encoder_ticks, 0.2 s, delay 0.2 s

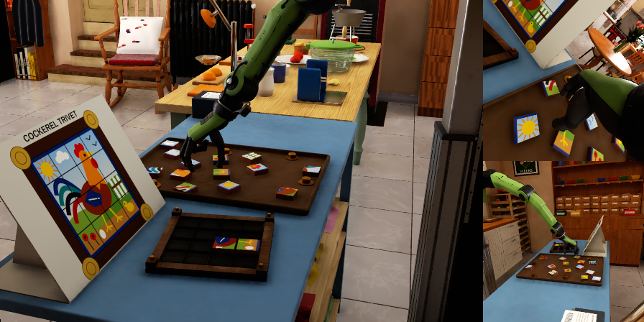R joints -59 60 53 -2 123, -1 -716 63, -4 5 -100, 28 -96 -6, 55, tips 15 11 124, 24 82 125, 6 81 125, -10 40 66. Torso joints 867. Base. Camera 1303 -427 605, -92 -14 -37, -15 99 1
1380,2727,2656,2025,3453,55,15,11,124,24,82,125,6,81,125,-10,40,66,867,0,0,2048

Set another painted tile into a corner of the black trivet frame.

1380,2730,2661,2020,3454,55,15,12,124,24,81,125,6,82,125,-10,40,65,867,-85,3,1990
